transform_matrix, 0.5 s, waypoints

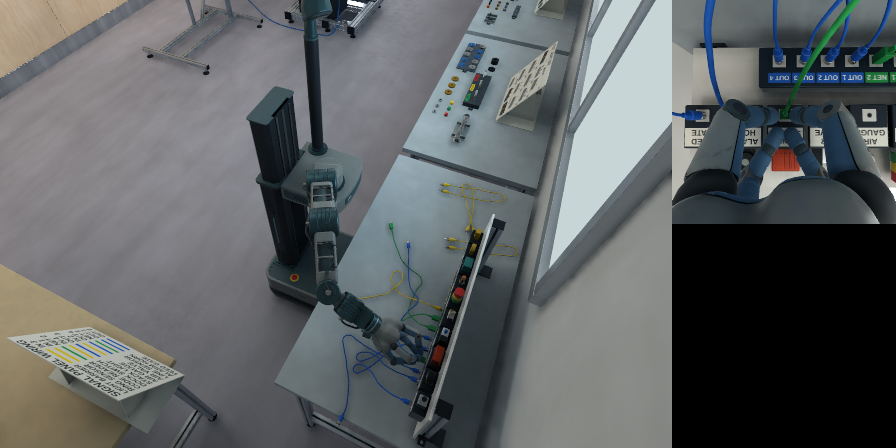R 633 -567 168, 88 -2 -48, 36 70 62, 16, tips 0 -22 156, 23 0 156, 0 13 152, -12 0 152. Base. Camera 587 -1026 1385, -25 54 -81, 91 42 -1
matrix: -0.319 0.358 0.878 0.633 0.717 0.696 -0.023 -0.567 -0.619 0.622 -0.479 0.168; gripper: 0.016; thumb: 0.000 -0.022 0.156; index: 0.023 0.000 0.156; middle: 0.000 0.013 0.152; ring: -0.012 0.000 0.152
base: 0.000 0.000 0.000

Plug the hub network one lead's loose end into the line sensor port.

matrix: -0.307 0.341 0.889 0.633 0.714 0.700 -0.022 -0.566 -0.629 0.628 -0.458 0.169; gripper: 0.028; thumb: 0.000 -0.024 0.157; index: 0.025 0.000 0.157; middle: 0.000 0.023 0.157; ring: -0.024 0.000 0.157
